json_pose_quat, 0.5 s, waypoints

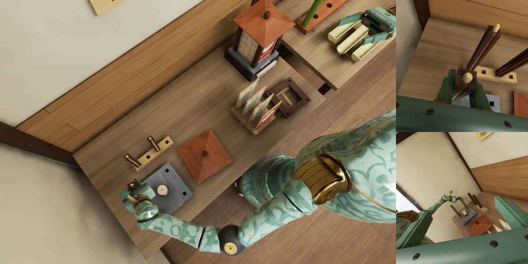R 393 -124 568, 15 99 -7, 92 -17 -35, 110. L 322 772 210, 73 15 -67, 20 -98 0, 24. Base. Camera 132 575 1215, 26 -13 -96, -44 -90 1
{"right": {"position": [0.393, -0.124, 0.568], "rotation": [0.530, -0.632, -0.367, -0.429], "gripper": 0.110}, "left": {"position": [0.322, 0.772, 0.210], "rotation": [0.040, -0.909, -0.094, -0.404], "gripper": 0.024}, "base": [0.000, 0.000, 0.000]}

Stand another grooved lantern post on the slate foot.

{"left": {"position": [0.322, 0.772, 0.197], "rotation": [0.038, -0.909, -0.095, -0.404], "gripper": 0.000}}
